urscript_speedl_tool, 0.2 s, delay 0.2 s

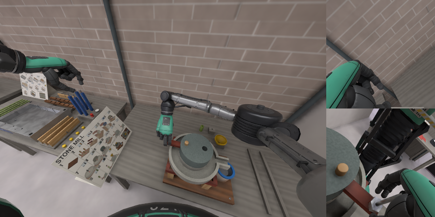R 25 500 318, 0 100 -1, -14 -1 -99, 37, tips 15 21 125, 24 73 126, 6 73 126, -10 41 66, -22 39 60. L -331 212 363, 11 97 23, -41 26 -88, 13, tips 15 -27 124, 15 -68 125, 7 -43 74, -10 -40 66, -22 -39 59. Base. Head 0 42. Camera 791, 0 67 74, 100 0 0

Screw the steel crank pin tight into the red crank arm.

speedl(in_tool([-0.001, 0.002, 0.001, 0.00, 0.00, 0.00]), a=5) # right
rq_move(197) # right
set_thumb([0.000, 0.013, 0.000]) # right
set_index([0.000, -0.018, 0.000]) # right
set_middle([0.000, -0.017, 0.000]) # right
set_ring([0.000, 0.000, 0.000]) # right
set_little([0.000, 0.000, 0.000]) # right
speedl(in_tool([0.000, 0.000, 0.000, 0.00, 0.00, 0.00]), a=5) # left
rq_move(219) # left
set_thumb([0.000, 0.000, 0.000]) # left
set_index([0.000, 0.000, 0.000]) # left
set_middle([0.000, 0.000, 0.000]) # left
set_ring([0.000, 0.000, 0.000]) # left
set_little([0.000, 0.000, 0.000]) # left
set_base([0.000, 0.000, 0.00])
set_head([0.00, 0.00])
